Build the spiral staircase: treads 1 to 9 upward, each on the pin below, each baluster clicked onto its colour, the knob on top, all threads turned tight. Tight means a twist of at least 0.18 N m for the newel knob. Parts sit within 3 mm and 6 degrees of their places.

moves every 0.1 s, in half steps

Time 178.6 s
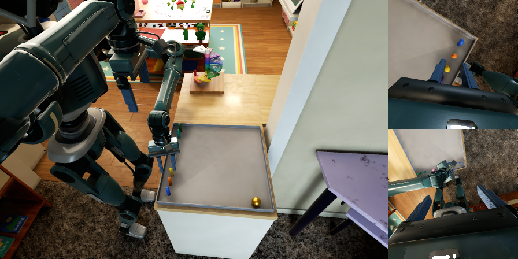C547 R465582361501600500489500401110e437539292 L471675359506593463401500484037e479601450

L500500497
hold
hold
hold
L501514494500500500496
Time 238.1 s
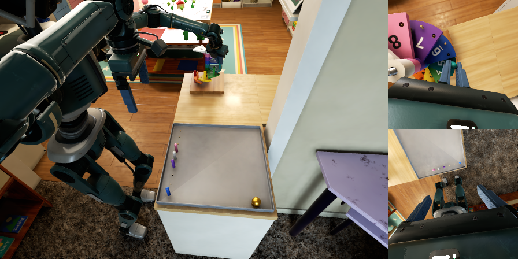C547 R465582360501600500489500401110e436539292 L537654524523592532581500441013e452587516

L498528501
hold
hold
L499520498
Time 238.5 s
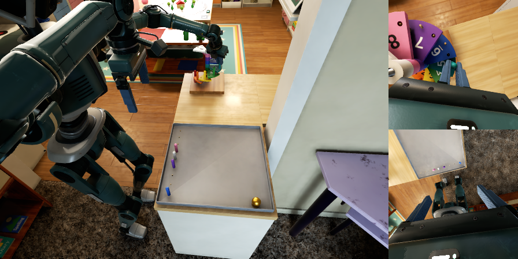C547 R465582360501600500489500401110e436539292 L537655524523592532581500441013e452587516

hold
hold
L499510498e502494499
L499502498
L500496500
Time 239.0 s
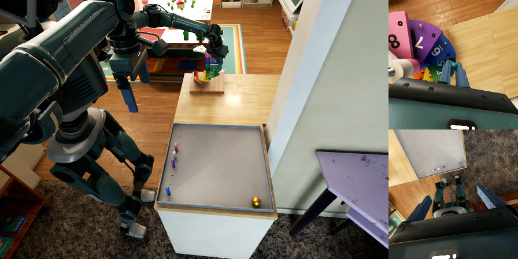C547 R465582361501600500489500401110e436539292 L537655523522592531581500441013e452586516

L500492500
L500490500
hold
hold
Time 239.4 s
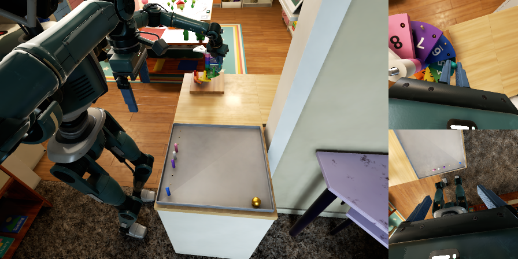C547 R465582361501600500489500401110e436539292 L537654524522593531581500441013e452586516

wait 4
L500498500
L500496500
L500496500
hold
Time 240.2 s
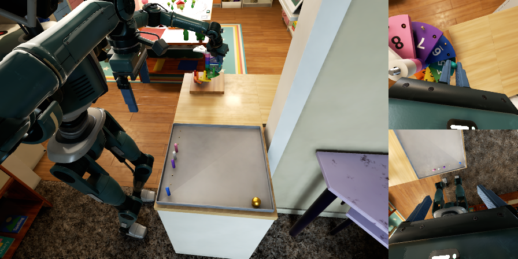C547 R465582361501600500489500401110e436539292 L537653524522593531581500441013e452585516

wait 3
L500494500
L500488500
L499480498
L498476497
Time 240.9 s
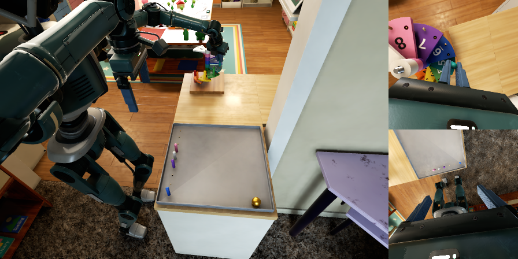C547 R465582361501600500489500401110e436539292 L537651523522593531581500441013e452584516

L492478493
L490486490
hold
L498500497
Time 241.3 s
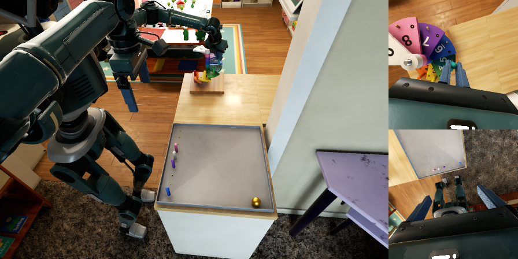C547 R465582361501600500489500401110e436539292 L535647522522593531581500441013e450583517

hold
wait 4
L502508503
L506518508
L507524510
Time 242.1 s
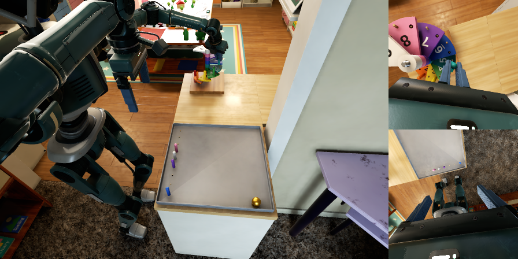C547 R465582361501600500489500401110e436539292 L536649523522593531581500441013e451584517

L508526507
L505522504
L501518502
L500512500
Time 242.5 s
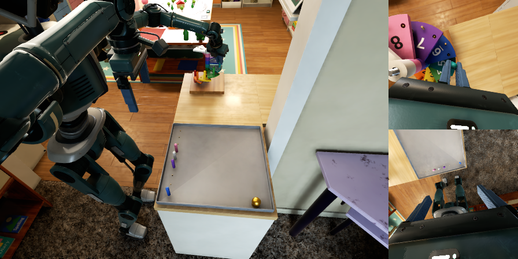C547 R465582361501600500489500401110e436539292 L537654524522593531581500441013e452586516

L500508500
L500504500
hold
hold
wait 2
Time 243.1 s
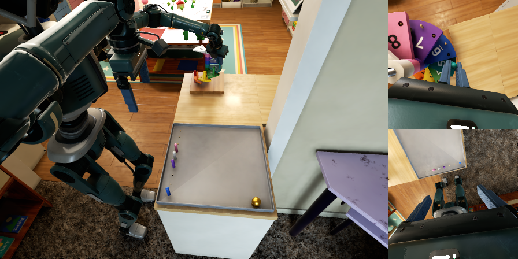C547 R465582361501600500489500401110e436539292 L537655524522593531581500441013e452586516

L500502500500500500510
hold
hold
hold
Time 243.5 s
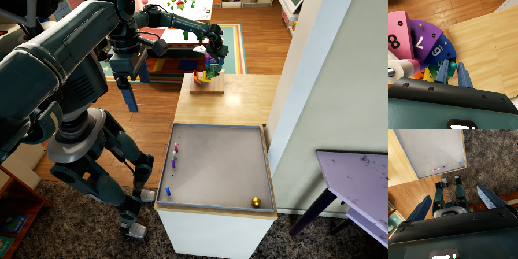C547 R465582361501600500489500401110e436539292 L537655524522593531581500441023e452586516

hold
hold
hold
L500492500
L499482498
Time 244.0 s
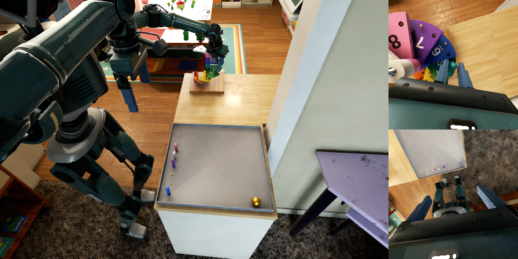C547 R465582361501600500489500401110e436539292 L537654524522592531581500441023e452586516

L498472497
L498468497
L499472498
L499482498
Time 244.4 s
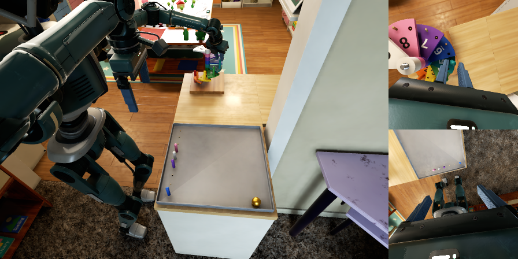C547 R465582361501600500489500401110e436539292 L537648523522592531581500441023e451584517

L499492498
hold
hold
L500500500500500500477
hold
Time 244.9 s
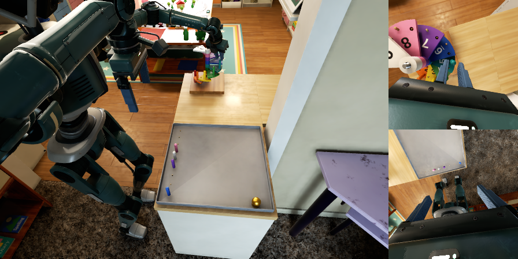C547 R465582361501600500489500401110e436539292 L536648523522593531581500441018e451584517

hold
hold
hold
hold
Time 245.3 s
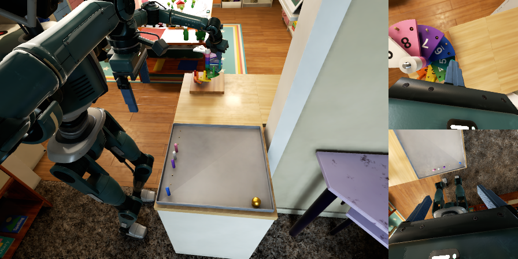C547 R465582361501600500489500401110e436539292 L536648523522593531581500441000e451584517

L501504502
L501510502
L500516500
L499518498
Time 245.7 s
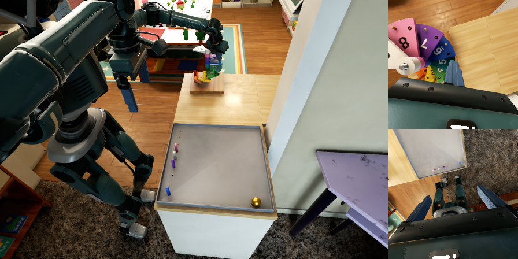C547 R465582361501600500489500401110e436539292 L537649523523592531581500441000e451584517

L499524498
L498530501
L497534502
L496536505
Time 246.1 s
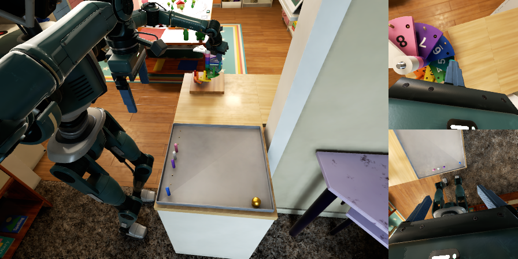C547 R465582360501600500489500401110e437539292 L537650522524592532581499441000e451585517

L497536502
hold
hold
hold
L496520505
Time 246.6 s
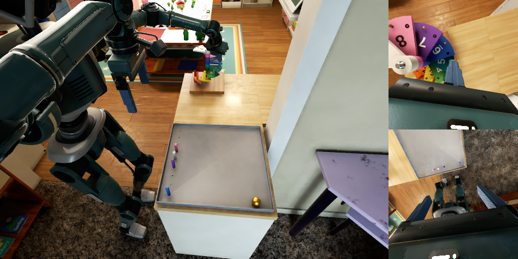C547 R464582360501600500489500401110e437539292 L537650522524592532581499441000e451585516

L496506505
L498494504
L498486501498500501522
L500486500
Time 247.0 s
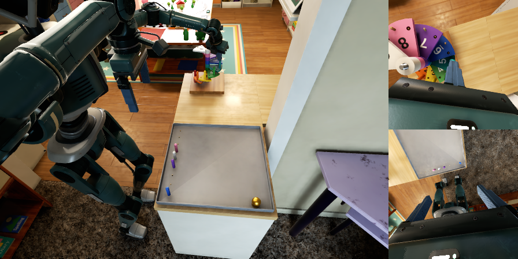C547 R465582361501600500489500401110e436539292 L537649523522592531581500441000e451584517

hold
hold
L500500500
hold
